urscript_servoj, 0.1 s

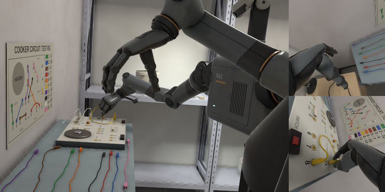R joints 0 54 54 56 79 -79 -101, 367 -786 65, 40 -29 -87, 81 55 20, 0, tips 13 36 123, 24 55 124, 6 44 70, -13 40 62. L joints 63 71 -31 124 71 -97 60, 547 184 372, 0 0 -100, -100 0 0, 96, tips 17 13 122, 29 -106 123, 6 -107 125, -18 -107 121. Torso joints 689. Base. Camera 769 811 468, -37 -91 -17, -93 36 8
servoj([-0.0056, 0.9392, 0.9484, 0.9748, 1.3837, -1.3800, -1.7594]) # right
rq_move(255) # right
set_thumb([0.013, 0.036, 0.123]) # right
set_index([0.024, 0.055, 0.124]) # right
set_middle([0.006, 0.044, 0.070]) # right
set_ring([-0.013, 0.040, 0.062]) # right
servoj([1.1074, 1.2326, -0.5398, 2.1706, 1.2413, -1.6935, 1.0508]) # left
rq_move(0) # left
set_thumb([0.017, 0.013, 0.122]) # left
set_index([0.029, -0.106, 0.123]) # left
set_middle([0.006, -0.107, 0.125]) # left
set_ring([-0.018, -0.107, 0.121]) # left
set_torso([0.689])
set_base([0.000, 0.000, 0.0000])

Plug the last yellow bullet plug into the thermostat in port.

servoj([-0.0047, 0.9409, 0.9481, 0.9723, 1.3829, -1.3793, -1.7619]) # right
rq_move(254) # right
set_thumb([0.020, 0.058, 0.114]) # right
set_index([0.022, 0.033, 0.114]) # right
set_middle([0.006, 0.044, 0.067]) # right
set_ring([-0.013, 0.040, 0.059]) # right
set_base([0.000, 0.000, -0.0005])
